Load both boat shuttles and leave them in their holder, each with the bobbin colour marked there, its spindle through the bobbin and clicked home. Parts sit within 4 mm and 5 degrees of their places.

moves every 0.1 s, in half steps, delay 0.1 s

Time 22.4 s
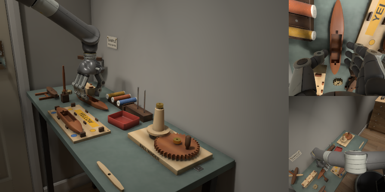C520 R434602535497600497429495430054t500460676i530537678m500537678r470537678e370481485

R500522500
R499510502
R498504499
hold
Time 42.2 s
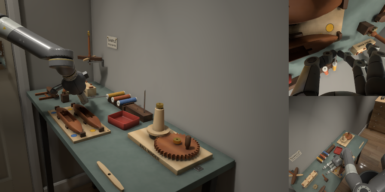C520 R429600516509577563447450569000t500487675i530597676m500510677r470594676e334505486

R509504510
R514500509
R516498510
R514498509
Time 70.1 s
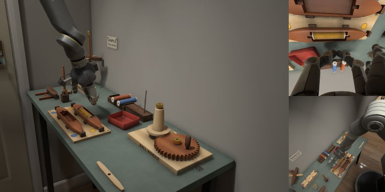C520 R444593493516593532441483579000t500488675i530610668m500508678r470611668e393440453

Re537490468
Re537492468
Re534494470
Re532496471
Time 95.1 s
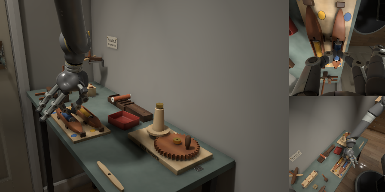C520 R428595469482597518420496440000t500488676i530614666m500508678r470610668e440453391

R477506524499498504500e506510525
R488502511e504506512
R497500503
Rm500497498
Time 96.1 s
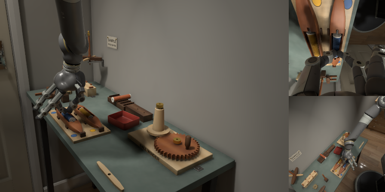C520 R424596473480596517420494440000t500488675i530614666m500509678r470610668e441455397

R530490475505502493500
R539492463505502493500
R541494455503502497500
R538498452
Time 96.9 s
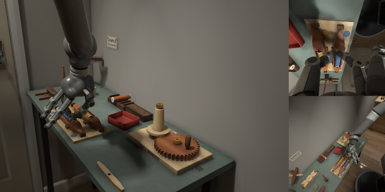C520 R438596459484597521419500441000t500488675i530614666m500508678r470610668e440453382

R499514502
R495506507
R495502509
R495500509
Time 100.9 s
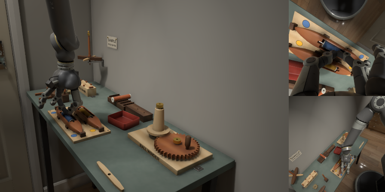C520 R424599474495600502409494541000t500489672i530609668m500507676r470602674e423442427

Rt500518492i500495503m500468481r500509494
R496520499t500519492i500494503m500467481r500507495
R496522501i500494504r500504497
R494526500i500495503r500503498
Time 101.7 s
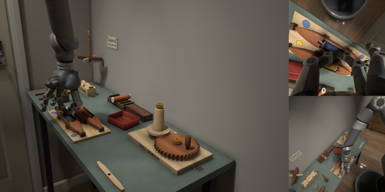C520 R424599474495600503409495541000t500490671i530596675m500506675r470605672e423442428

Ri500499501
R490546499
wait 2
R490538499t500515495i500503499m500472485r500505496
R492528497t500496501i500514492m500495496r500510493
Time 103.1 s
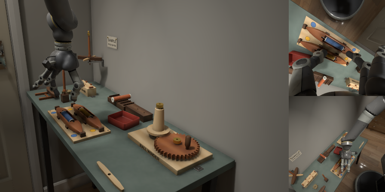C520 R422579475494600503409493541059t500457676i530622660m500540678r470624658e415431414

R497482501
hold
R500502500
hold
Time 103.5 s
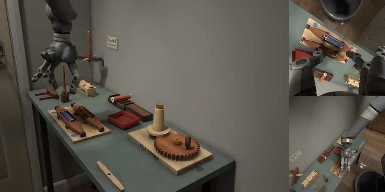C520 R422573474494600503409493541060t500457676i530621660m500540678r470625657e412428411

hold
hold
hold
hold
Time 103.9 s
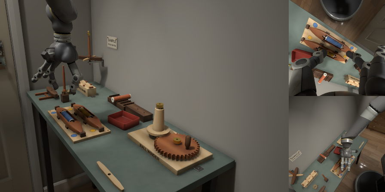C520 R422573474494600503409493541060t500457676i530621660m500540678r470625657e413429411

hold
hold
hold
hold
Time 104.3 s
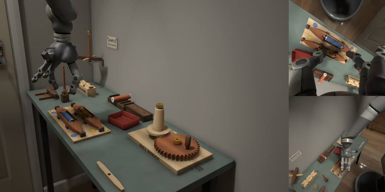C520 R422573474494600503409493541060t500457676i530621660m500540678r470625657e413429411

done
